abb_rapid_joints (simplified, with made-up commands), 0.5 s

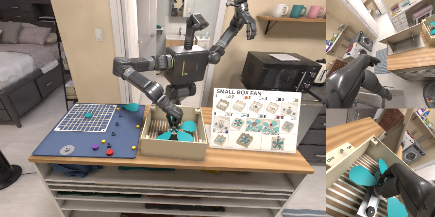R joints 118 66 -118 89 129 -58 -52, 496 -325 74, 0 0 -100, 46 89 0, 4, tips 15 32 124, 16 58 126, 7 45 63, -10 43 56, -22 42 51. L joints 17 136 47 105 133 -92 43, 262 239 442, 0 0 -100, -100 0 0, 96, tips 15 12 123, 21 -106 124, 4 -106 125, -13 -107 122, -28 -104 102. Torso joints 273. Base. Camera 1128 -680 640, -76 35 -55, 40 92 3
T_ROB_R: MoveAbsJ [117.5,66.1,-118.4,89.0,128.8,-58.4,-52.5], v10, fine, tool0;
T_ROB_R: g_MoveTo 4.0;
T_ROB_R: Set_thumb [15.3,32.3,124.3];
T_ROB_R: Set_index [16.0,57.8,125.6];
T_ROB_R: Set_middle [6.7,44.8,62.5];
T_ROB_R: Set_ring [-10.2,42.6,56.1];
T_ROB_R: Set_little [-22.0,42.1,50.9];
T_ROB_L: MoveAbsJ [17.3,135.5,46.9,104.9,133.2,-91.7,42.9], v10, fine, tool0;
T_ROB_L: g_MoveTo 96.0;
T_ROB_L: Set_thumb [15.0,12.0,123.1];
T_ROB_L: Set_index [21.1,-105.7,124.2];
T_ROB_L: Set_middle [4.0,-106.2,125.3];
T_ROB_L: Set_ring [-12.6,-106.9,121.5];
T_ROB_L: Set_little [-28.2,-104.4,102.2];
Set_torso [273.5];
Set_base [0.0,0.0,0.0];

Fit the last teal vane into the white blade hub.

T_ROB_R: MoveAbsJ [126.6,64.5,-118.4,86.5,130.9,-66.5,-48.9], v150, fine, tool0;
T_ROB_R: g_MoveTo 11.9;
T_ROB_R: Set_thumb [15.2,27.5,124.3];
T_ROB_R: Set_index [14.8,65.0,125.7];
T_ROB_R: Set_middle [6.8,43.6,69.0];
T_ROB_R: Set_ring [-10.2,41.1,61.9];
T_ROB_R: Set_little [-21.4,40.3,55.6];
T_ROB_L: MoveAbsJ [17.4,135.6,47.0,104.6,133.3,-91.9,42.7], v10, fine, tool0;
Set_torso [272.0];
